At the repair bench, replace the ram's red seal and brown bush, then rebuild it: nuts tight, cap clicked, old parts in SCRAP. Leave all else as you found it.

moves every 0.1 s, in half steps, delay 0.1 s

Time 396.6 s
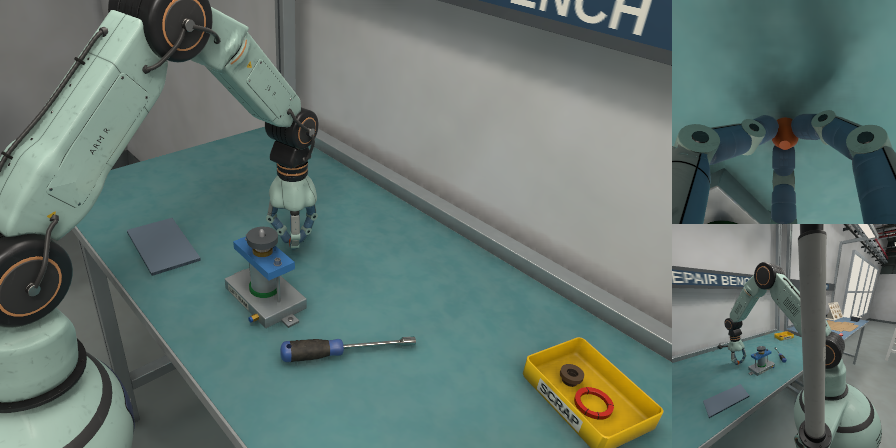C534 R486676496500600501593500464014t500486645i513508645m487507645e447554445

R496416487
R493408477
R490408462
R487416451
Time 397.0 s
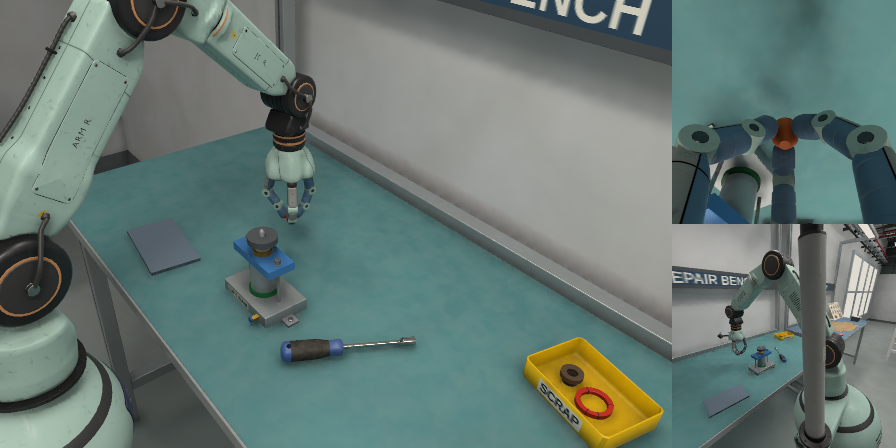C534 R485659493501600501593500464013t500486645i513508645m487507645e441545437

R482432436
R479448426
R479460426
R481470429
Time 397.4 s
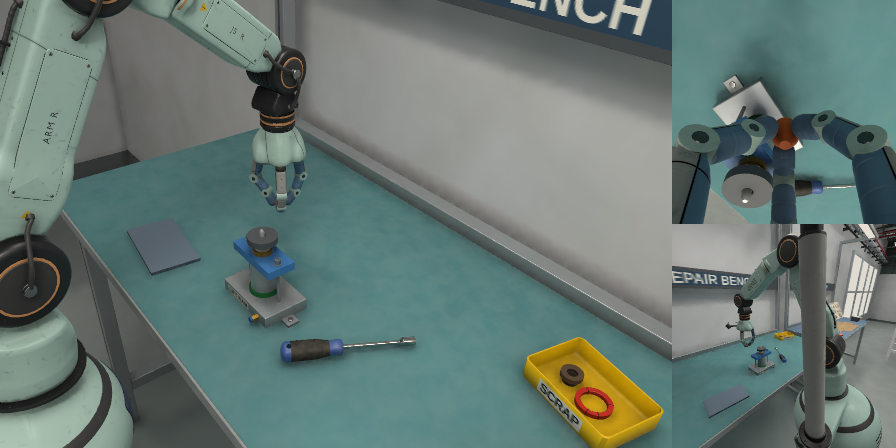C534 R481642478501600501593500464013t500486645i513508645m487507645e432535424

R482478436
R482482442
R484486450
R488494457
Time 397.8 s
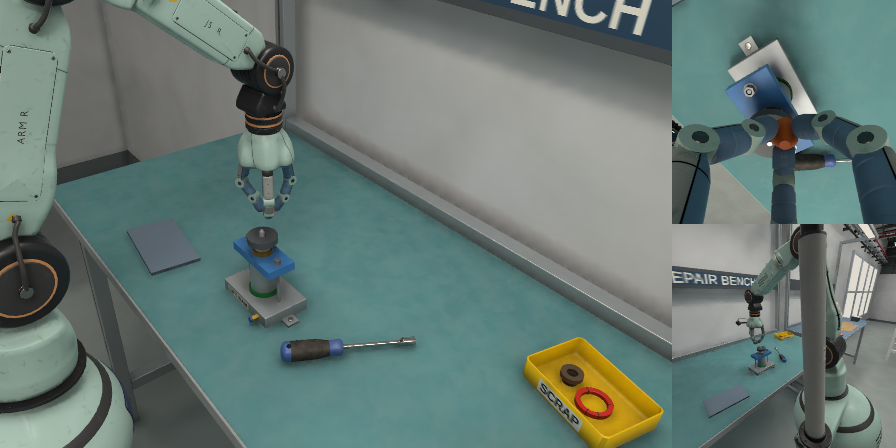C534 R478638465501600501593500464013t500486645i513508645m487507645e424529413

R491504469
R494512479
R497510490
hold
